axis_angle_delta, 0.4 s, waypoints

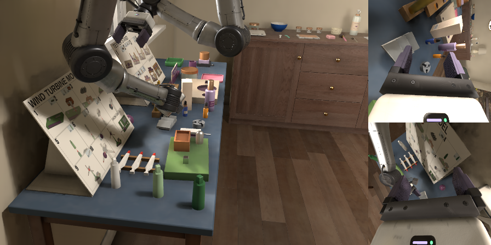R 281 -133 333, 13 75 -65, 99 -17 0, 94. L 137 -183 104, 29 -85 -45, -46 -53 71, 72. Base. Camera -332 881 581, 33 -84 -43, -92 -38 3

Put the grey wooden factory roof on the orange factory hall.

right position: 0.0 0.0 0.0
left position: 1.5 -1.0 -0.4; rotation: 0.38 -0.65 -0.66 27.0
base: 0.0 0.0 0.0
